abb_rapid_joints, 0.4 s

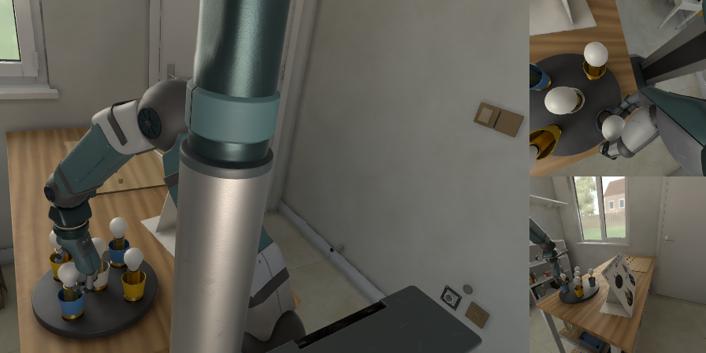R joints -22 29 106 45 170, 535 183 154, 51 32 -80, -68 -43 -60, 57, tips 15 11 124, 22 83 126, 4 82 125. Torso joints 614. Base. Camera -235 280 796, 71 -55 -44, -55 -82 14
MoveAbsJ [-22.0,29.2,106.2,44.8,169.8], vmax, fine, tool0;
g_MoveTo 56.6;
Set_thumb [14.8,10.8,124.3];
Set_index [21.7,82.6,125.5];
Set_middle [4.2,82.3,124.8];
Set_torso [613.9];
Set_base [0.0,0.0,0.0];

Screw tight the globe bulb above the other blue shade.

MoveAbsJ [-22.0,26.8,106.8,46.7,169.7], vmax, fine, tool0;
g_MoveTo 56.9;
Set_thumb [15.2,10.9,124.4];
Set_index [21.6,82.5,125.6];
Set_middle [4.0,82.2,124.7];
